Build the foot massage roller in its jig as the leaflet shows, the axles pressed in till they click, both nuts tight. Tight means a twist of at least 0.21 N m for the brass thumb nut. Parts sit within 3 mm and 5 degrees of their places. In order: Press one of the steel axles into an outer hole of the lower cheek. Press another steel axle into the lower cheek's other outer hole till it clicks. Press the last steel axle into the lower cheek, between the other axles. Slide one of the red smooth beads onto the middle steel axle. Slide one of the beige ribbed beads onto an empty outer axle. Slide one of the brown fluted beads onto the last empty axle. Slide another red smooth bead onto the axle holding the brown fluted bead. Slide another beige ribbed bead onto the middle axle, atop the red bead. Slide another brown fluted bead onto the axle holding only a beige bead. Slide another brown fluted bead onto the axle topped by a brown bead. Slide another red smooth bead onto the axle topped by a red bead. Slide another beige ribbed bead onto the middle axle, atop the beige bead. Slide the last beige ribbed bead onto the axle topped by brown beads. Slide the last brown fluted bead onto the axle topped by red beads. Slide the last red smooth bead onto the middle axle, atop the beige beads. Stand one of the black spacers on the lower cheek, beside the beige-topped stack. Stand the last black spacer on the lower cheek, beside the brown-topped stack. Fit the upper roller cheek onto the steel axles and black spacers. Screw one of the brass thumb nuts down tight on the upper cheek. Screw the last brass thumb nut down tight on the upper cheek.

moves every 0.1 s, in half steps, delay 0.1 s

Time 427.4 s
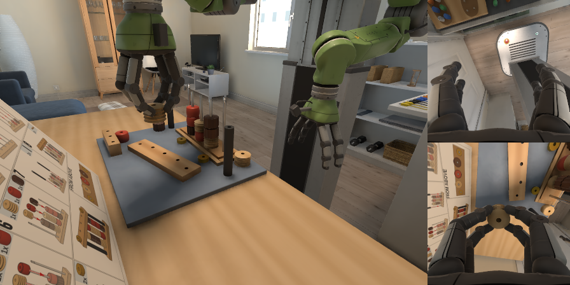C526 R473532353499600499571501570017t519484646i518517645m482517646r482483646e503478422 L568574389500600500470500595126t518574647i518426647m482426647r482574647e632491426

R533496594504512498500i502481493m502479491r502518493
R533498592504512498500i502481492m502479491r502518493
R533498592502512498500i503481492m503479491r503518493
R531498592502512500500i503482492m503479491r503518493e533510580 Le502502498
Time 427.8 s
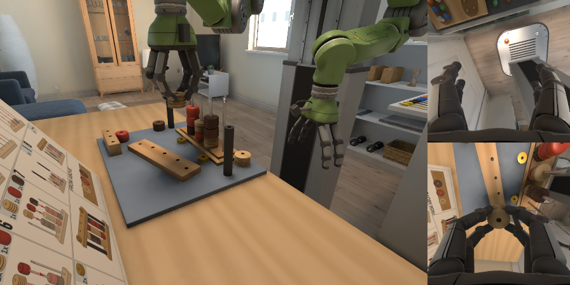C526 R480531374500600499577501563018t519484646i518517646m482517646r482483646e510490440 L568574389500600500470500595126t518574647i518426647m482426647r482574647e632491426

R531496594504510500500i503482492m503479491r503517493e535498580 Le502504498
R531496594504510498500i503482492m503479491r503517493e535490582 Le502504498
R527498584502510498500i503482492m503479491r503518493e533492572
R525498570502510498500i503482493m503479491r503518493e529488564 Le500500500
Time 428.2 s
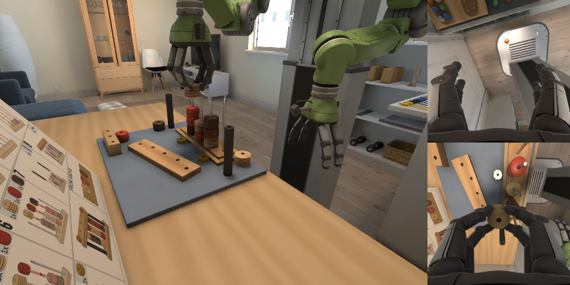C526 R487530394499600499582501557017t519484646i518517646m482517646r482483646e518491459 L568574389500600500470500595126t518574647i518426647m482426647r482574647e632492426

R519500554i503481493m503479491r503518493e523488548
R511500538504504500500i503481493m503479491r503518493e516494532
R506500522i503481492m503479491r503518493e508498516
Ri503481492m503479491r503517493e502498504
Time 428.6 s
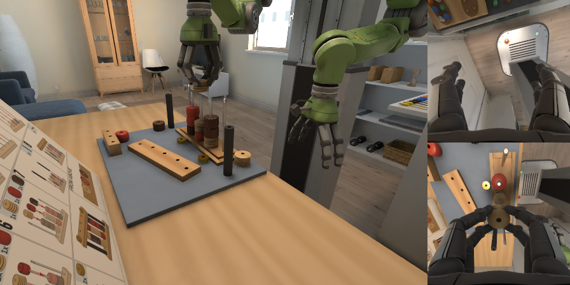C526 R490530405499600499585501553018t519484646i518517646m482517646r482483646e523490470 L568574389500600500470500595126t518574647i518426647m482426647r482574647e632492426

Rt498514494i503482492m503479491r503517493
Ri503482492m503479491r503517493
Ri503482492m503479491r503517493
Rt498515494i503482493m503479491r503518493
Ri503481493m503478491r503518493
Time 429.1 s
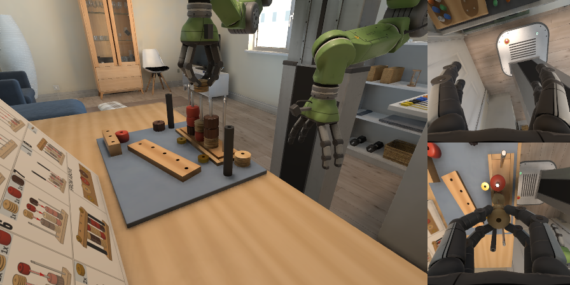C526 R491530405500600500585500553018t519483646i518517646m482517646r482483646e524490471 L568574389500600500470500595126t518574647i518426647m482426647r482574647e632492426

Ri503481493m503478491r503518493
Ri503482492m503479491r503517493
R500506500i503482492m503479491r503517493
R500512502t498514494i503482492m503479491r503517493
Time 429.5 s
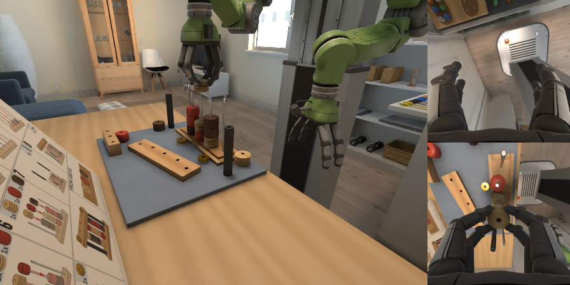C526 R491530405500600500585500553018t519483646i518517646m482517646r482483646e524490471 L568574389500600500470500595126t518574647i518426647m482426647r482574647e632492426

R500516502i503483493m503479491r504517494
R500520500i504483493m503479491r504517494
R500532500i504482493m504479491r504517494
R500550500i504483493m504479491r504517493
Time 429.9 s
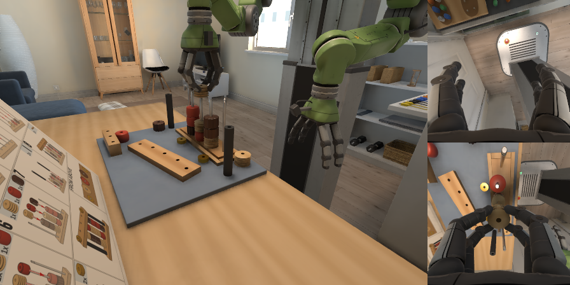C526 R491535405500600500585500553018t519483646i518517646m482517646r482483646e524492471 L568574389500600500470500595126t518574647i518426647m482426647r482574647e632492426

R500560500i504483493m504479491r504517493
R500560500i504483493m504479491r504517493
R500552502i504483493m504479491r504517493
R500540502i504483493m504479491r504517493
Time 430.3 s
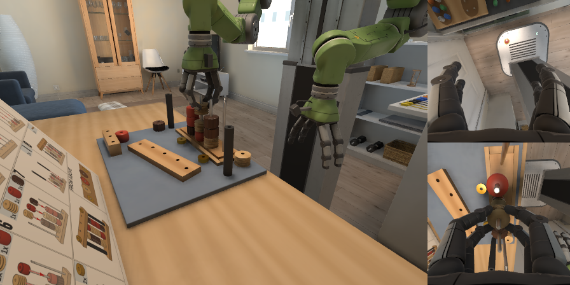C526 R491549405500600501585500553018t519483646i518517646m482517646r482483646e525499473 L568574389500600500470500595126t518574647i518426647m482426647r482574647e632492426

R500524502i504483493m504479491r504517493
Ri504483493m504479491r504517493
Ri504483493m504479491r504517493
Ri504483493m504479491r504517493
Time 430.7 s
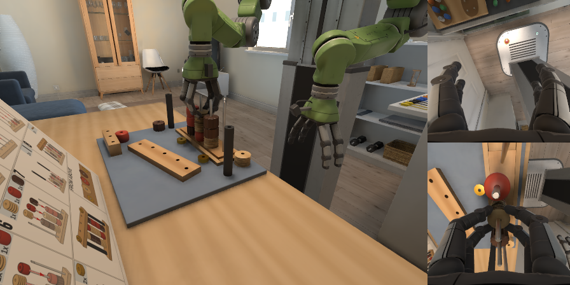C526 R491552405500600500585500553018t519483646i518517646m482517646r482483646e525500473 L568574389500600500470500595126t518574647i518426647m482426647r482574647e632492426

Rt499512495i503485494m503482493r503514495
Rt499505498i501494498m501492497r501506498
R500498500t500499500i500501500m500501500r500499500
R500496500t500499500
R500494500t500499500i500501500m500501500r500499500
R502474500500502500500t500498500i500501500m500502500r500499500
R504446496t500496500i500504500m500505500r500496500
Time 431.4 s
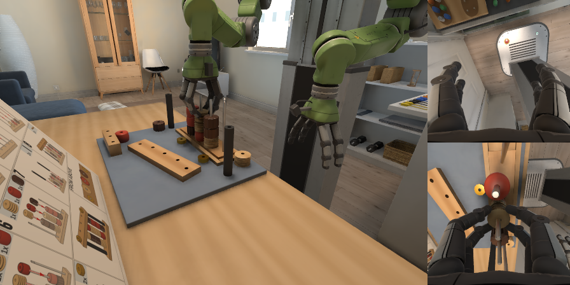C526 R491551405500600500585500553023t519481646i518519646m482519646r482481646e525500473 L568574389500600500470500595126t518574647i518426647m482426647r482574647e632492426

R518432480500508498500t500489500i500511500m500511500r500489500
R539434461500518498500t499489500i500512500m500509500
R551440447500524500500t500494500i500507500r500494500
R557448439500526500500t500499500i500502500e497468454 Le500502500
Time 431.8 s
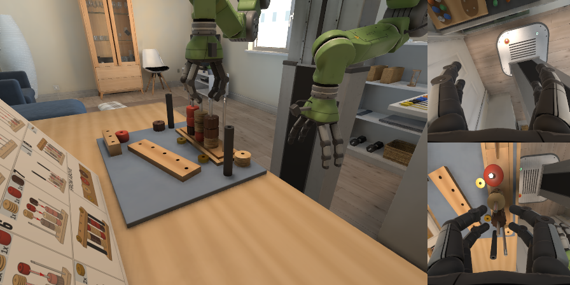C526 R495538401500600500589500546042t519471647i518528646m482528647r482472646e524495469 L568574389500600500470500595126t518574647i518426647m482426647r482574647e632492426

R559452437500528500500i500499500e501458452 Le500504500
R559452437500528498500e503454452 Le500504500
R555456443500526498500e505458452 Le500504500
R551464449498524498500e507470456
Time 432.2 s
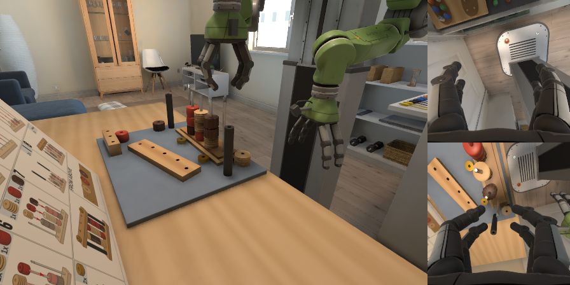C526 R508527387499600500596500527045t519470647i518530646m482530646r482470646e524487459 L568574389500600500470500595126t518574647i518426647m482426647r482574647e633492426

R539496461498518500500
R524534474498512500500
R514566486498506498500
R506588496498502498500
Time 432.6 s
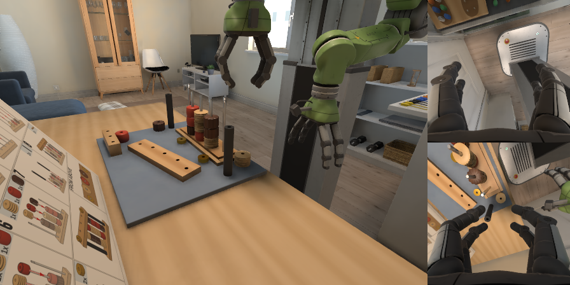C526 R517526377499600500599501513045t519470647i518530646m482530646r482470646e525485451 L568574389500600500470500595126t518574647i518426647m482426647r482574647e632492426

R502598500498502500500
R500600500
R500590500
R500578502
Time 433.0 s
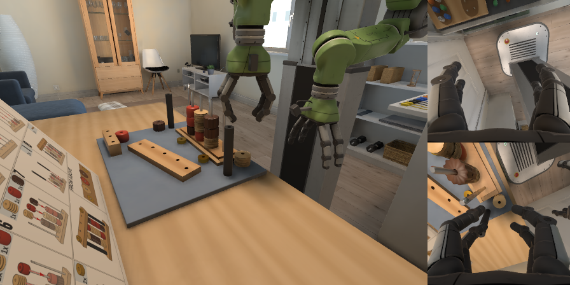C526 R518547376500600501599500511044t519470647i518530646m482530646r482470646e526496451 L568574389500600500470500595126t518574647i518426647m482426647r482574647e632492426

R500560502
R500544502498500500500
R498524502
hold
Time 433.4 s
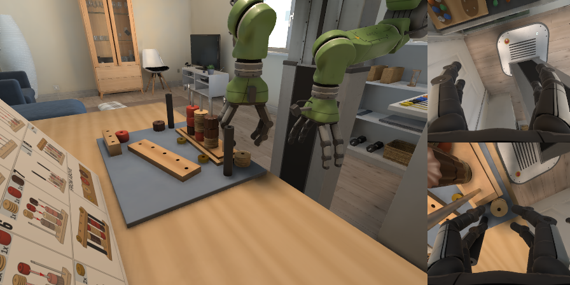C526 R518560376500600501599500510044t519470647i518530646m482530646r482470646e526500452 L568574389500600500470500595126t518574647i518426647m482426647r482574647e632492426

hold
hold
R500500502
R500506502t500504500i500496500m500496500r500504500
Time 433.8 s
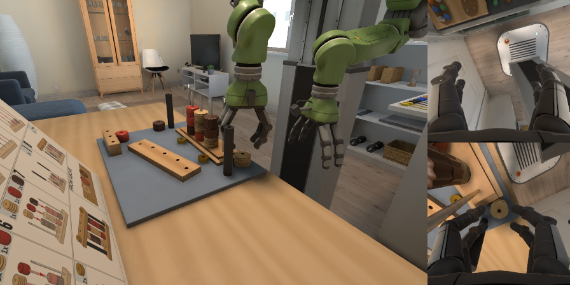C526 R518562376500600500599500511044t519470647i518530646m482530646r482470646e526501453 L568574389500600500470500595126t518574647i518426647m482426647r482574647e632492426

R502522502t500510500i500490500m500490500r500510500
R502534502t500512500i500489500m500488500r500512500
R500538502t500503500i500498500m500498500r500501500
R500532502t500506499i500491498m500491498r500508498
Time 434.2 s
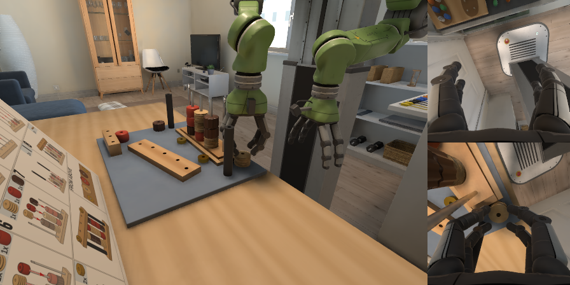C526 R518567376500600500599500511025t519480647i518521646m482520647r482480646e526502453 L568574389500600500470500595126t518574647i518426647m482426647r482574647e632492426

R500520502t500504500i500497500m500496500r500504500
R500510502t500499500i500496500m500501500
Rt500504498i500494498m500494498r500506498
Rt500511496i500485494m500484494r500514494
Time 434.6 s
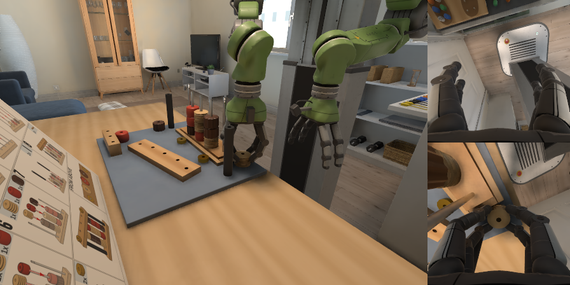C526 R518571376500600500599500511023t519480647i518519646m482520646r482481647e526503453 L568574389500600500470500595126t518574647i518426647m482426647r482574647e632492426

Rt500516494i500479491m500477491r500521491
Rm500479491
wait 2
Rm500481492r500520491
R498498500
R498478500
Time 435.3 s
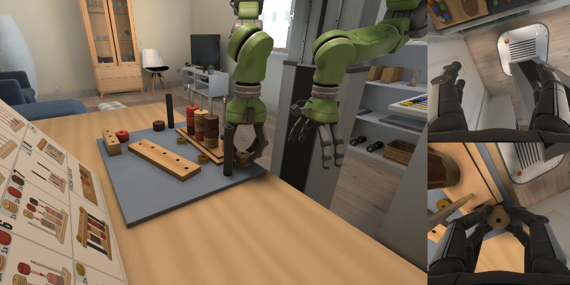C526 R518571376500600500599500511017t520484646i518517645m482516645r482483646e526503453 L568574389500600500470500595126t518574647i518426647m482426647r482574647e632492426

R500450502
R500426502
R498412504
R496404504
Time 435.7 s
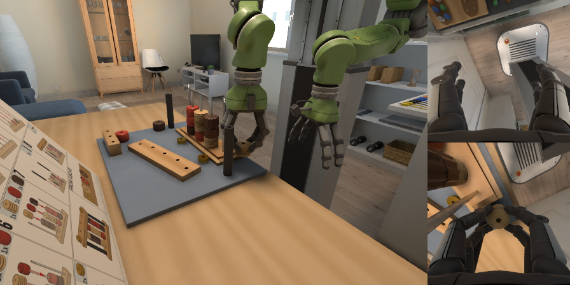C526 R518559376500600499599500511017t520484646i518517645m482516645r482483645e526500453 L568574389500600500470500595126t518574647i518426647m482426647r482574647e632492426

R496402504502498500500
R496402504
R494404506502498498500
R484412514502494498500
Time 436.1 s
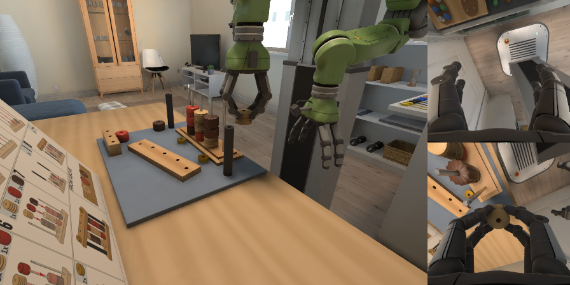C526 R517540377500600499599500511017t520484646i518517645m482516645r482483645e526494452 L568574389500600500470500595126t518574647i518426647m482426647r482574647e632492426

R470424528502490500500e492446512 Le502500500
R451454543502484500500e492458530 Le502500500
R437488555502478500500e489482540
R437512555502478500500e493500540
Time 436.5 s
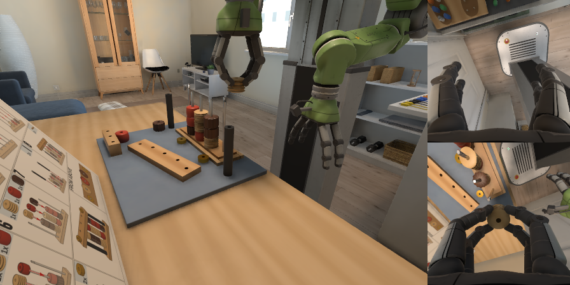C526 R511525382500600499598500519017t520484646i518517645m482516645r482483645e524485455 L568574389500600500470500595126t518574647i518426647m482426647r482574647e632492426

R445522547500480502500e496508534
R462526535500486502500e498510524
R476520524502490500500e500508516
R486512512e500504508
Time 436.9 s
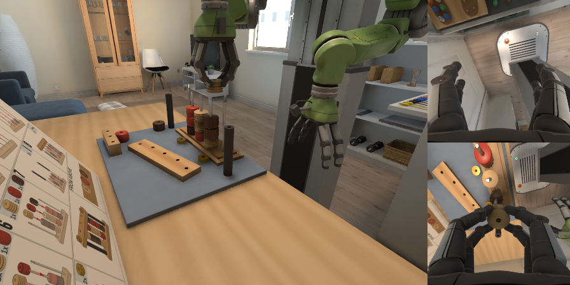C526 R499529392500600499594500533017t520484646i518517645m482516645r482483645e523486463 L568574389500600500470500595126t518574647i518426647m482426647r482574647e632492426

Re500500502
hold
Rt498512495i501480492m501481492r501520492
R500500502i501480492m501481492r501520492
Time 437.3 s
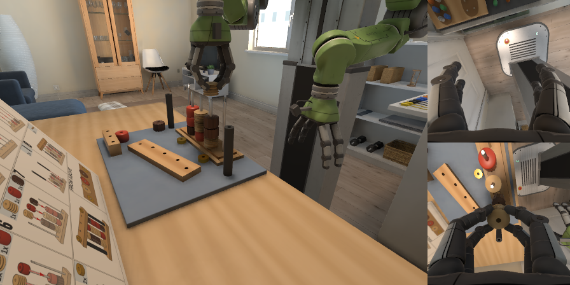C526 R498530394500600500594500535017t520484646i518517645m482516645r482483645e523486464 L568574389500600500470500595126t518574647i518426647m482426647r482574647e632492426

Ri501480492m501481492r501520492
Ri501481492m501481492r501520492
Ri501481492m501481492r501520492
Ri501481492m501481492r501520492
R500506500i501481492m501481492r501520492
R500512502i501481492m501481492r501520492
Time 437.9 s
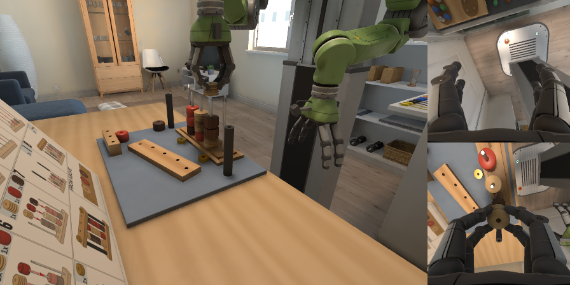C526 R498530394500600500594500535017t519484646i518517645m482517645r482483645e523487464 L568574389500600500470500595126t518574647i518426647m482426647r482574647e632492426

R500516502i501481492m501481492r501520492
R500520502i501481492m501481492r501520492
R500532500i501481492m501481492r501520492
R500544500i501481492m501481492r501520492
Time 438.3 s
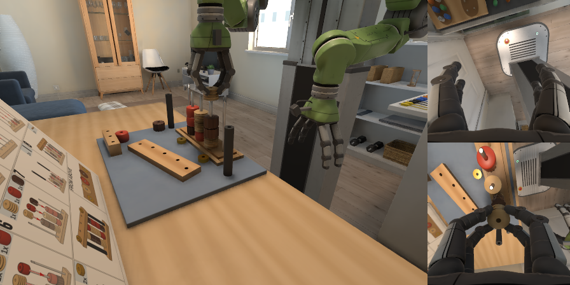C526 R498535394500600500594500535017t519484646i518517645m482517645r482483645e523490465 L568574389500600500470500595126t518574647i518426647m482426647r482574647e632492426

R500546502i501481492m501481492r501520492
R498538502i501481492m501481492r501520492
R500524500i501481492m501481492r501520492
Ri501481492m501481492r501520492
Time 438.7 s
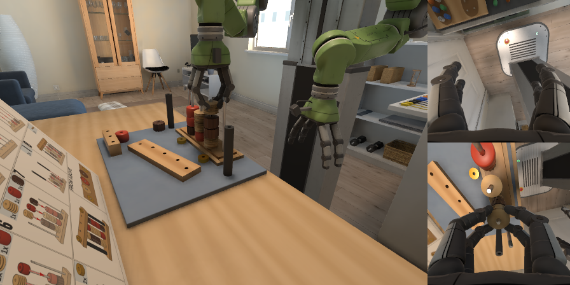C526 R498544394500600500594499535017t519484646i518517645m482517645r482483645e523494465 L568574389500600500470500595126t518574647i518426647m482426647r482574647e632492426

R500500502i501481492m501481492r501520492
Ri501481492m501481492r501520491
Ri501481492m502481492r501520491
Ri502481492m502481492r502520492
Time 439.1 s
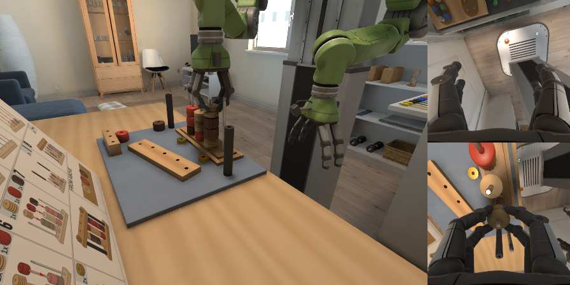C526 R498544394500600500594500535017t519484646i518517645m482517645r482483645e523494465 L568574389500600500470500595126t518574647i518426647m482426647r482574647e632492426

Rt499508497i501488496m501488496r501512496
Rt500501499i500498499m500498499r500502499
R500498502t500499500i500501500m500501500r500499500
R500496502t500499500i500501500m500501500r500499500
R500484502t500498500i500502500m500501500r500499500
R498458502500498500500t500498500i500502500m500502500r500498500
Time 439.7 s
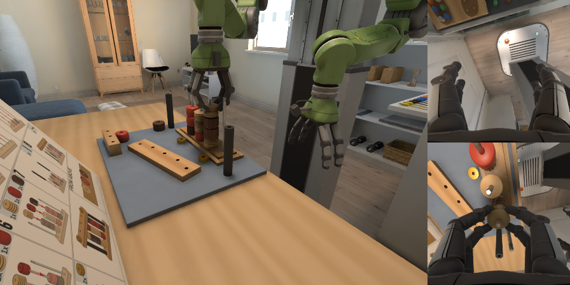C526 R498544394500600500594500535022t519481646i518519646m482519646r482480646e523494466 L568574389500600500470500595126t518574647i518426647m482426647r482574647e632492426

R488444510500488500500t499492500i500508500m500508500r500492500
R470452528500470500500t499490500i500510500m500512500r500488500
R453470541500454500500m500509500r500492500
R441486549500444500500i500504500m500504500
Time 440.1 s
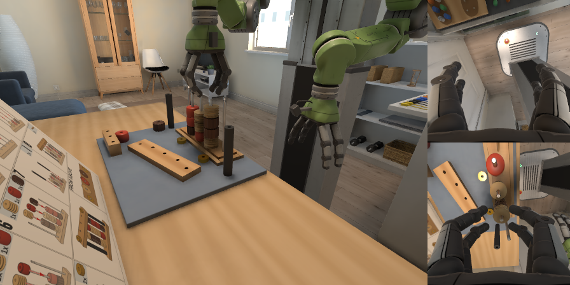C526 R492533399500600499584500554041t518471646i518528646m482529646r482470646e523487468 L568574389500600500470500595126t518574647i518426647m482426647r482574647e632492426

R437496553500440500500i500502501
R437500553502438502500t500500501e498498516
R437500553502438502500e496506512
R437500553500440502500e494504508
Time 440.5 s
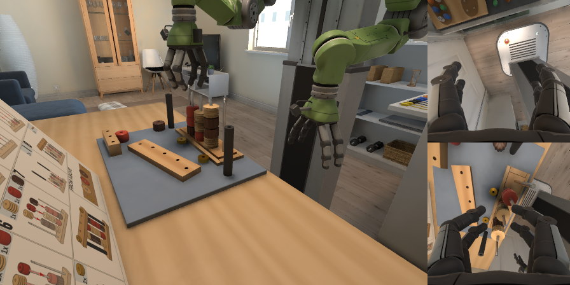C526 R479533409500600500556500583044t518470647i518530647m482530646r482470646e522486471 L568574389500600500470500595126t518574647i518426647m482426647r482574647e632493427

R437498551500440502500r500500501e492504506 Le500498500
R439500553502438502500e490500504
R439500553502438500500e486498502
R439500553500438500500e484498500
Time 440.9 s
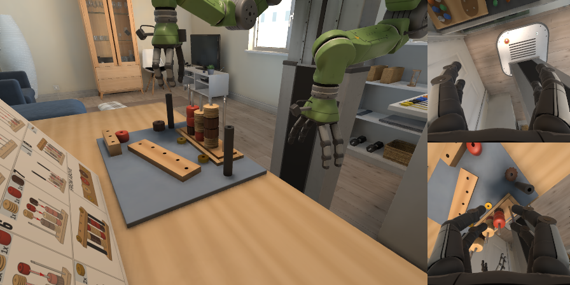C526 R466532421500600500513500599044t518470647i518530647m482530646r482469647e521486473 L568574389500600500470500595126t518574647i518426647m482426647r482574647e632493427

R441508549500442502500e484500502
R449526543500450502500e486504502
R462552533502462502500e490518502 Le500500500
R478576518500476502500e498538502 Le500498500
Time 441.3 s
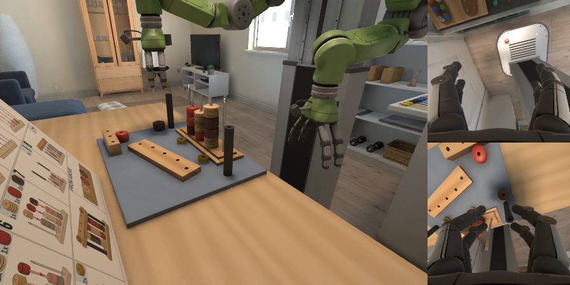C526 R453537431501600499472501596044t518470647i518530647m482530646r482470647e517487473 L568574389500600500470500595126t518574647i518426647m482426647r482574647e632493426

R490592508500488502500
R496588504
R498572502500498502500
R500554502
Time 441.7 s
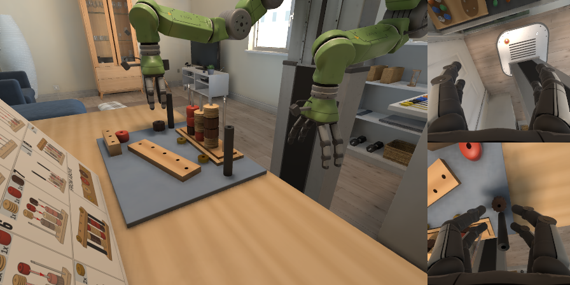C526 R451555433501600500464500593044t518470647i518530647m482530646r482470647e516494473 L568574389500600500470500595126t518574647i518426647m482426647r482574647e632492426

R502534500
R502516500
hold
hold
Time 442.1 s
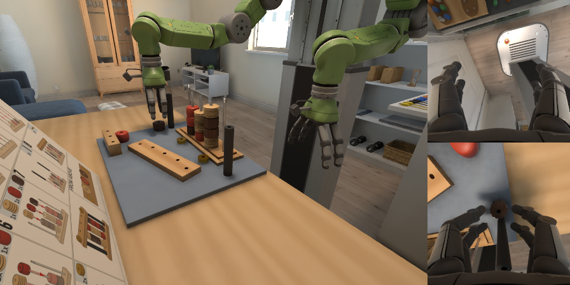C526 R451562433500600500463500593044t518470647i518530647m482530646r482470647e516497473 L568574389500600500470500595126t518574647i518426647m482426647r482574647e632492426

R500514500t500503500i500498500r500502500
R500530500t500508500i500492500m500494501r500508500
R500536500t500513500i500488500m500489501r500513500
R500536500t500506500i500488500m500488500r500512500
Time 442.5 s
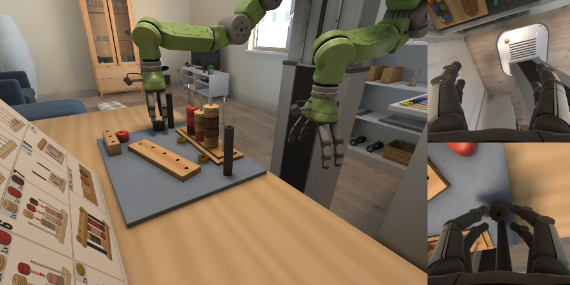C526 R451566433500600500464500593034t518476647i518526647m482527647r482474647e516498473 L568574389500600500470500595126t518574647i518426647m482426647r482574647e632492426

R500526500t500506500i500494500m500494500r500506500
R500514500t500502499i500499499m500498499r500502499
Rt500508498i500491497m500490497r500511496
Rt500512495i500483493m500481493r500519492
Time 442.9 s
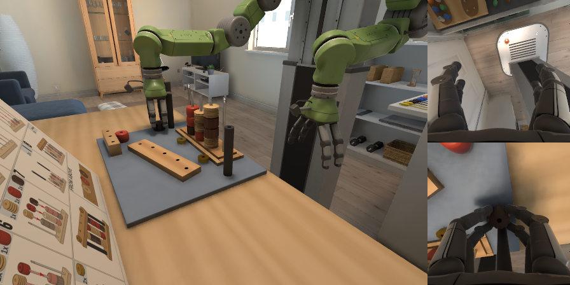C526 R450571433500600500464500593020t518483647i518519647m482521647r482480647e516500473 L568574389500600500470500595126t518574647i518426647m482426647r482574647e632492426

Rm500481493
Rt500507497i500490496m500486495r500514495
Rt499504499m500488496r500513496
Ri500493498
hold
